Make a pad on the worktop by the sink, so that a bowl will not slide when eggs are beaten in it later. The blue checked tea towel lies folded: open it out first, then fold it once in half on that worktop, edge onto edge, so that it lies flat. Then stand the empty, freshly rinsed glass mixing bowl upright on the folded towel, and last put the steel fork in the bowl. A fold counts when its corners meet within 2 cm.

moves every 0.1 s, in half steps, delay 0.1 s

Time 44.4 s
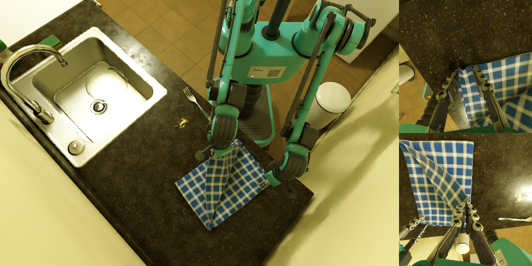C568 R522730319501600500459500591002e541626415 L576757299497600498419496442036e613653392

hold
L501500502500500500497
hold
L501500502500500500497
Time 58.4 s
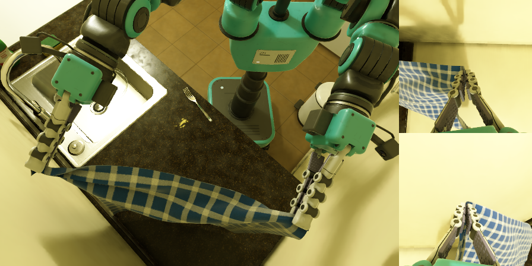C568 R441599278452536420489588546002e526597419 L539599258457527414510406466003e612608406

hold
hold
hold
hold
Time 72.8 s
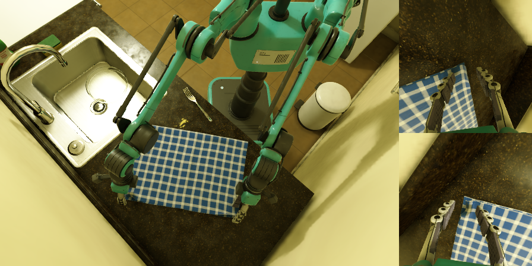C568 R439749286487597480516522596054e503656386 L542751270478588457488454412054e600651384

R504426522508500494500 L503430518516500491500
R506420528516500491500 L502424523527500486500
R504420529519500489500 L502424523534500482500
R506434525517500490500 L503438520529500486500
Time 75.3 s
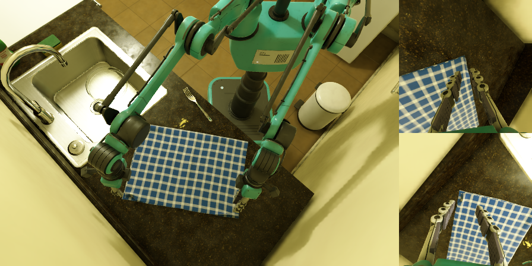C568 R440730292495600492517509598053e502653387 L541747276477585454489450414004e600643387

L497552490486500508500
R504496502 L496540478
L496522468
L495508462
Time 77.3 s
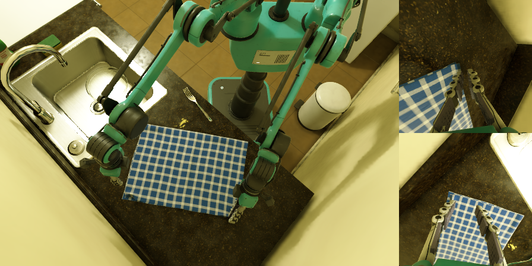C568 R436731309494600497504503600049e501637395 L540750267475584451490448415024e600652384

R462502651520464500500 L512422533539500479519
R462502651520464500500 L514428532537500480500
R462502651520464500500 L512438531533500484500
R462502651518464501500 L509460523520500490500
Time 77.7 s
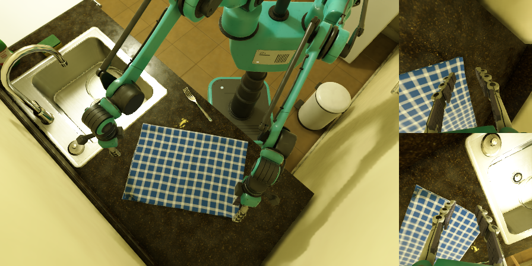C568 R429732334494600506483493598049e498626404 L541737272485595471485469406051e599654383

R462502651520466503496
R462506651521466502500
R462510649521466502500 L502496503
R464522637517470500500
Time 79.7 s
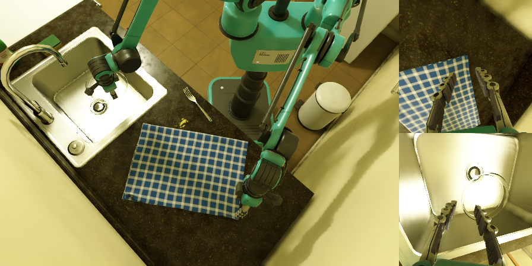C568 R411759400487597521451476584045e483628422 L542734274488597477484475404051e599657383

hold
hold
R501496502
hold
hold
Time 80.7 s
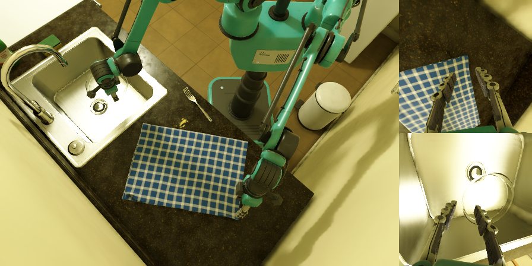C568 R410772402487597521451475584045e478639421 L542734274488597477484475404051e599657383

R498564514
R497552512
R497546512
R497530510
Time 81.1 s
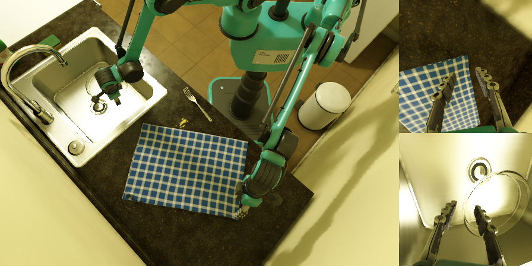C568 R410782404487597521451475584045e474648420 L542734274488597477484475404051e599656383

hold
hold
R501496502500500500460
R501496502500500500460
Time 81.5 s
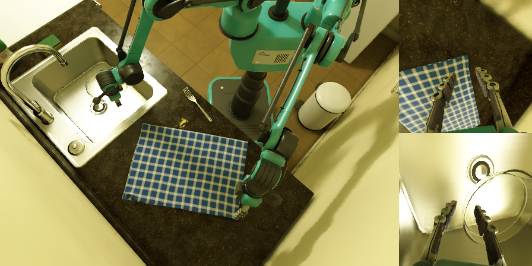C568 R409785405487597521451476584045e474650420 L542734274488597477484475404051e599656383

R501496502500500500460
hold
R501496502500500500470
hold
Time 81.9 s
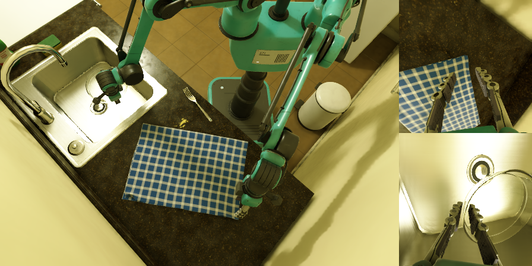C568 R409786405488597521451476584007e474650421 L542734274488597477484475404051e599657383

R502494503501500502500
hold
hold
R501492502
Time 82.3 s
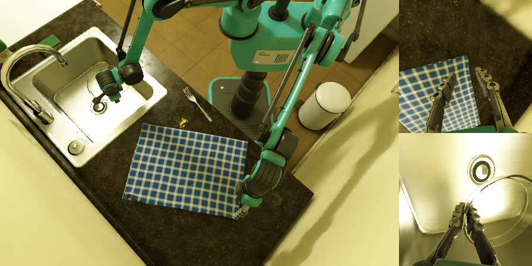C568 R409786405488597520450477584006e473650421 L542734274488597477484475404051e599656383

hold
hold
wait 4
R504490502
hold
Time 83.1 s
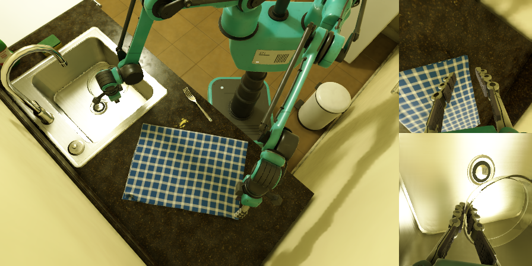C568 R409786405488597520450477584006e473650421 L542734274488597477484475404051e599656383

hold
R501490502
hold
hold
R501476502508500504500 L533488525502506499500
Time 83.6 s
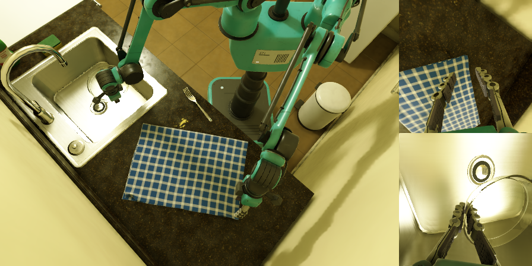C568 R409785405488597520450477584006e474650421 L542734274488597477484475404051e599656383

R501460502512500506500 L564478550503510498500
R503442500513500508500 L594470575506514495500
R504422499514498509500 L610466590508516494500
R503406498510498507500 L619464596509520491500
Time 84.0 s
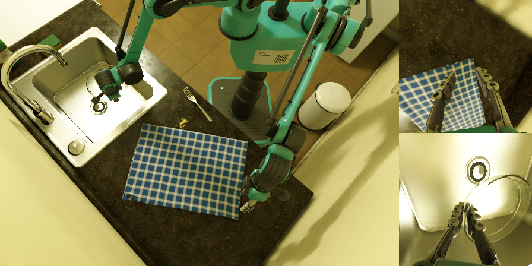C568 R409778405485596525451470582015e476644420 L555730284488597480477478405051e605634388

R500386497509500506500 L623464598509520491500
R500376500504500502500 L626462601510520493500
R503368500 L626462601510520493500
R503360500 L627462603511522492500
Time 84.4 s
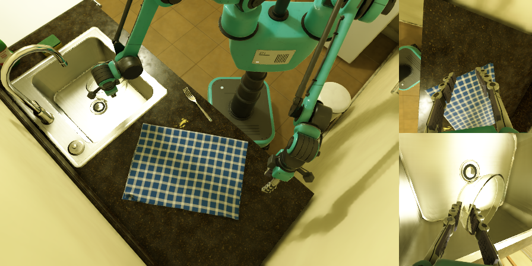C568 R409761404484595528451468581021e482629422 L573725299490598485467482407051e615615397

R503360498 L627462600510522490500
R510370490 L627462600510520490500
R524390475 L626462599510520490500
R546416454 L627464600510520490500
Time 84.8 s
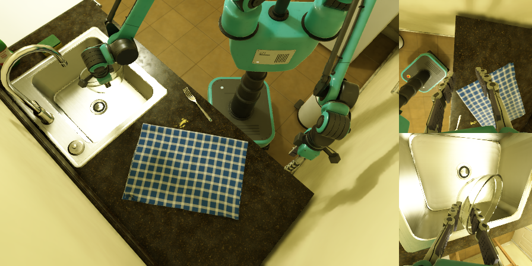C568 R410737402484595527451469581017e491616425 L597719318494599491453489412051e625602409

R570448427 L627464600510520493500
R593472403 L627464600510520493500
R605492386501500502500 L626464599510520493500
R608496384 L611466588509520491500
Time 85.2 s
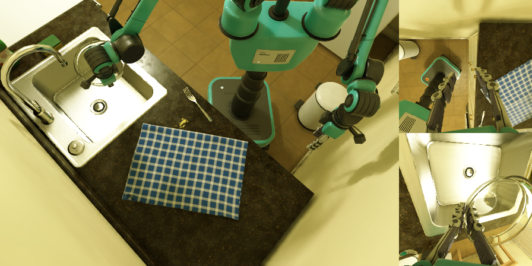C568 R421731389484595527451468581005e500611420 L616714333496600496444495417051e633593422

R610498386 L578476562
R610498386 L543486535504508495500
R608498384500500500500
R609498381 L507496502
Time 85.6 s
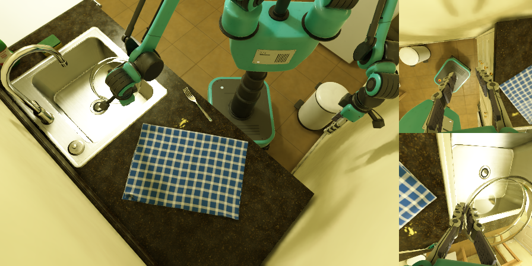C568 R442731367484595527452469582005e507611411 L628710343500600499437499422051e636590428

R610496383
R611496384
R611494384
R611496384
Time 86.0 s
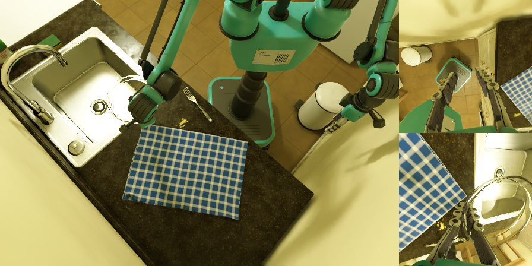C568 R458732348484595526452470582005e515614402 L628710343500600500437500422051e636590428

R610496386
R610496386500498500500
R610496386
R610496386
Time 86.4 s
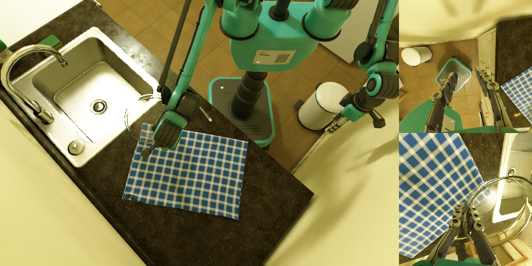C568 R477732328485596525451470582005e523620393 L628710343500600500437500422051e636590428

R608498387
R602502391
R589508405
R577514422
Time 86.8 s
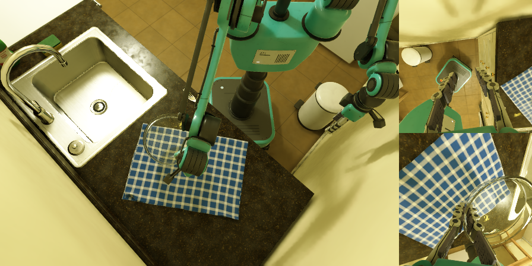C568 R497734306485596525451471582005e531630384 L628710343500600500437500422051e636590428

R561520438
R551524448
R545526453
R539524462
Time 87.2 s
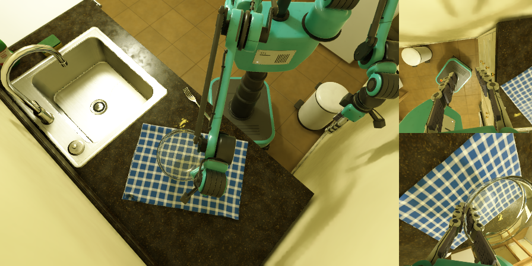C568 R507739295485596525451471582005e535641378 L628710343500600500437500422051e636590429

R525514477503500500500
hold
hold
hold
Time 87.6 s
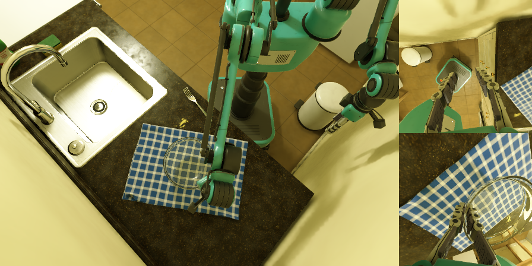C568 R510742292486596524451472582005e536646376 L628710343500600500437500422051e636590429

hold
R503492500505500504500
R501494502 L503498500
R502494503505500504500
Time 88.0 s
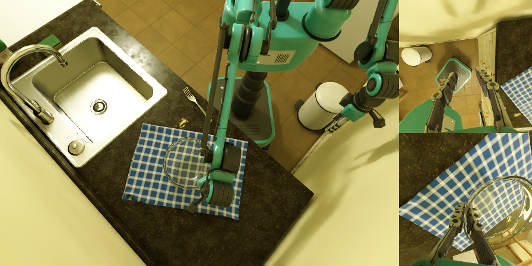C568 R510741292486596525451471582005e536646376 L628710343500600500437500422051e636590428

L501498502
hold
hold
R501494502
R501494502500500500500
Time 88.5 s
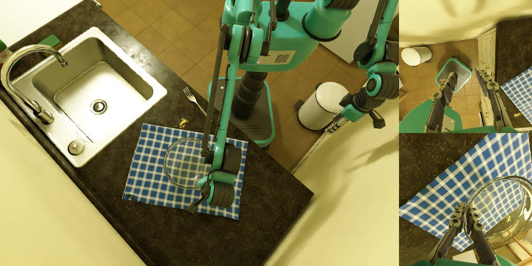C568 R510742292485596525451471582005e536647376 L628710342500600500437500422051e636590428

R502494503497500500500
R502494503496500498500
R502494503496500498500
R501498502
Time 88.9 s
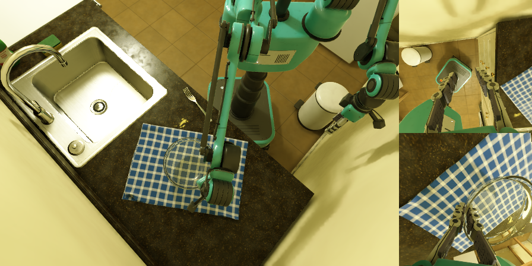C568 R510742292487597522450474583005e535644377 L628710343500600500437500422051e636590428

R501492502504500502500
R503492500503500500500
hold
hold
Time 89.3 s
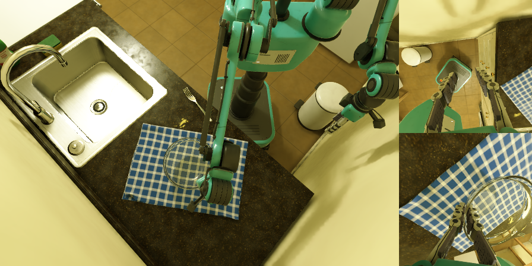C568 R510742292487597522450475583005e535644377 L628711342500600500437500422051e636590428

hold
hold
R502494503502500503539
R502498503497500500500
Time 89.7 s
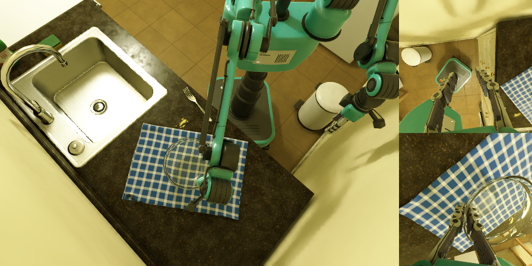C568 R510742292488597521450475583005e535644377 L628710342500600500437500422051e636590428

hold
hold
hold
hold
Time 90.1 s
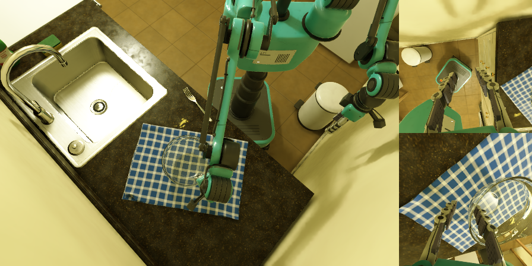C568 R510742292488597520450477583045e535643377 L628710343500600500437500422051e636590428

hold
R503476498
R507450492
R512416486
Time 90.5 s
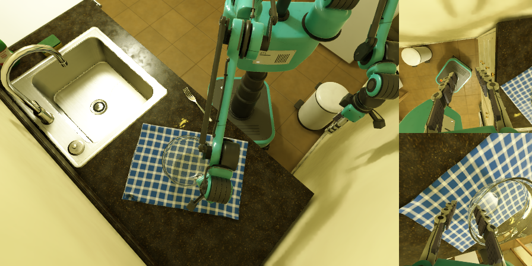C568 R510738291488597520450476583045e535642377 L628710342500600500437500422051e636590428

R516390481
R514400482
R509434491
hold
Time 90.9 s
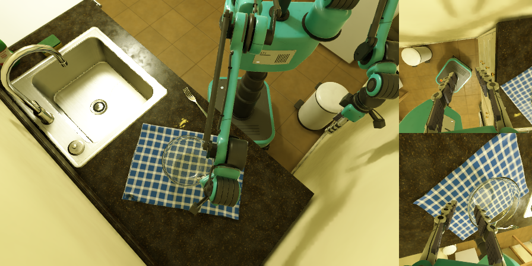C568 R512723288488597520450476583045e537638379 L628710343500600500437500422051e636590428

hold
hold
R500496510500504500496
R499494553496524501500
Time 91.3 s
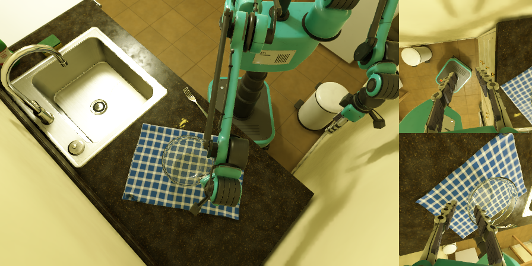C568 R512723288488597520450476584045e537637379 L628710342500600500437500422051e636590428

R498490606491546501492
R496486647490564503500
R497484663488570501497
R497486663488572501500
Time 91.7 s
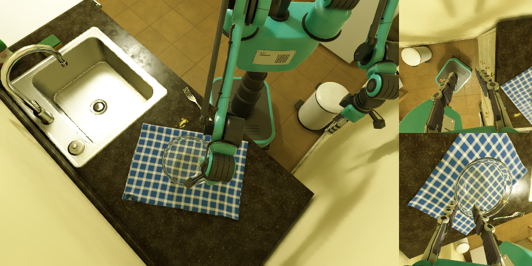C568 R511722309493598517479482596034e536616392 L628710343500600500437500422051e636590428

R496488661490572503500
R497492658490570503500
R497494658490570503500
R497496658491570501500
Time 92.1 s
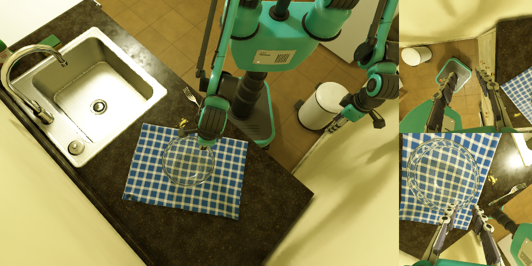C568 R511721336498599511521489597034e536600410 L628710342500600500437500422051e636590428

R497498656491570501497
R497502656491568501497
R497504653490568503497
R499504654490568503500
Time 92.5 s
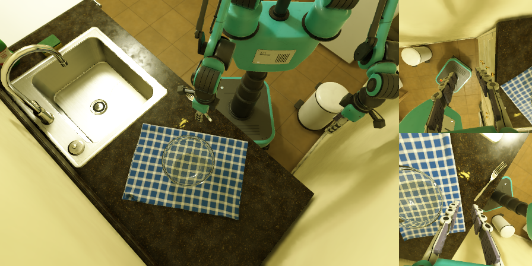C568 R510721363500600505558496581031e537591428 L628710343500600500437500422051e636590428

R497504646490564503500
R499502604494546502500
hold
R501498514
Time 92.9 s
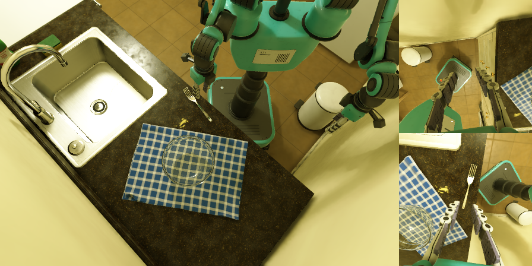C568 R509722382500600500580500560031e540587440 L628710343500600500437500422051e636590428

hold
hold
hold
R502504503e498510497 L501504504e500510497
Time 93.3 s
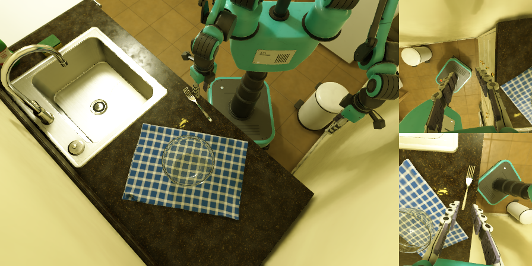C568 R509722382500600500580500560031e540587440 L628710342500600500437500422051e636590428

R502520503e498524497 L502520503e499524496
R501538502e497540492 L501540502e500542493
R500554500e493552488 L501554502e500552490
R501560502e492556486 L501560502e499556488
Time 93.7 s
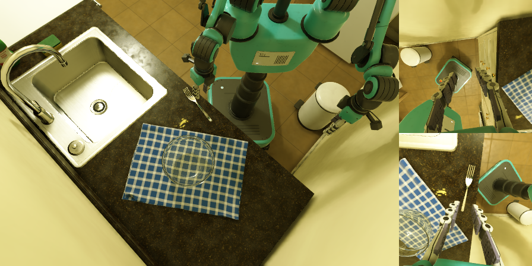C568 R509730382500600500580500560031e539592439 L628718343500600500437500422051e636596427

R501554502e495554489 L501554502e500554493
R501548502e498552497 L501548502e499552496
R501546502e500550500 L501546502e500552497
R502546503e499550498 L502546503e500552497
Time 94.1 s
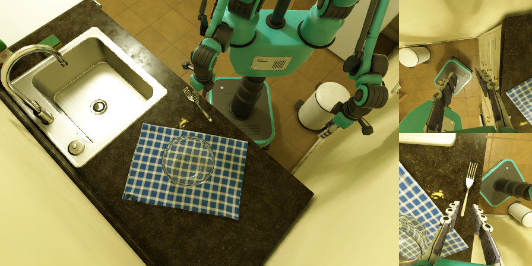C568 R509739382500600500580500560031e539601438 L628727343500600500437500422051e636605426

R501546502e499552498 L501548502e500552497
R501544502e502550503 L501544502e500552500
R501534502e507548512 L501534502e500548507
Re507530512 Le500532507
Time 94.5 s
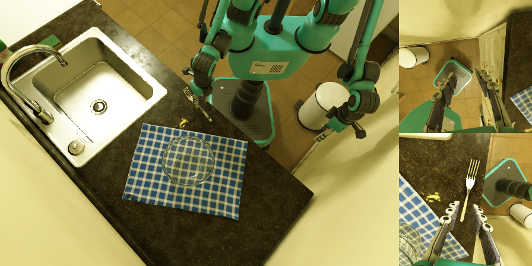C568 R509746382500600501580500560031e539610439 L628734342500600500437500422051e636614427

hold
L501498504
hold
hold
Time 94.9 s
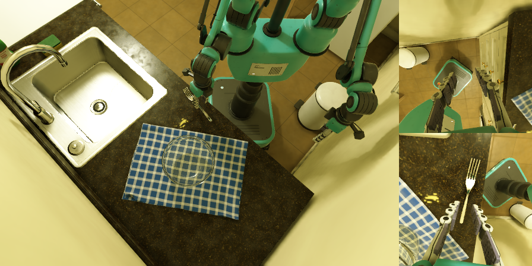C568 R510747382500600500580500560031e540612440 L628735343500600500437500422051e636615428

hold
R501516504
R502532506497502500500
R502542506
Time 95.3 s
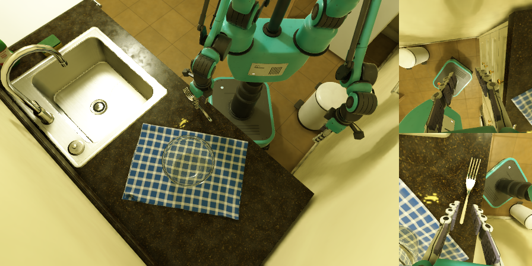C568 R510750383500600500580500560031e539613437 L628735343500600500437500422051e636615428

R501540504
R501534504499500498500
R502524503
R502514503
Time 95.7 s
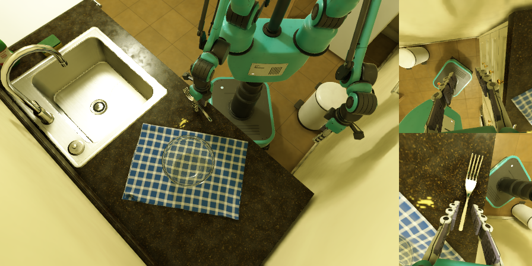C568 R510757383501600499581500559031e534615430 L628735343500600500437500422051e636615428

hold
hold
R501496502500500500469
hold
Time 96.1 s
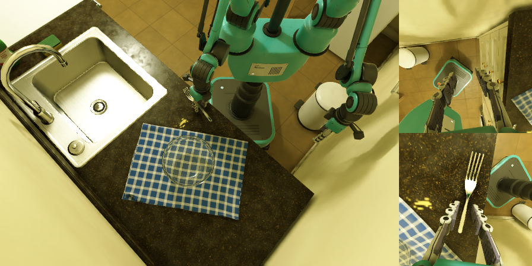C568 R510757383501600499581500559031e534616429 L628735343500600500437500422051e636615428

hold
hold
hold
hold
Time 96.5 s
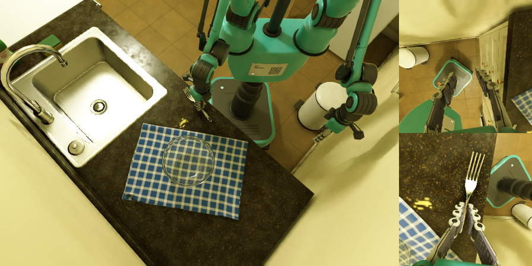C568 R510757383501600499581500559006e534616429 L628735343500600500437500422051e636615428

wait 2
R501474502
R500450500
R500422493
R500408480
